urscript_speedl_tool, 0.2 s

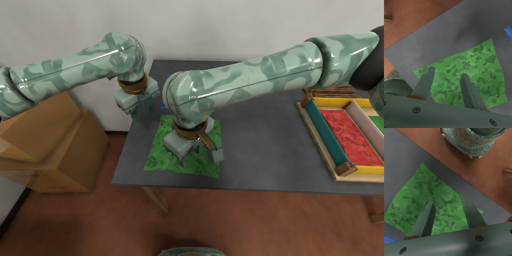R -5 390 210, -1 100 0, -69 -1 -73, 46. L -147 390 346, 0 100 0, 69 0 72, 46. Base. Head 0 52. Camera 517, 0 79 62, 100 0 0

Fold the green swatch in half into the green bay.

speedl(in_tool([0.005, -0.146, 0.031, 0.03, 0.00, -0.70]), a=5) # right
rq_move(148) # right
speedl(in_tool([-0.030, 0.004, 0.030, 0.00, 0.00, -0.72]), a=5) # left
rq_move(149) # left
set_base([0.000, 0.000, 0.00])
set_head([0.00, 0.00])
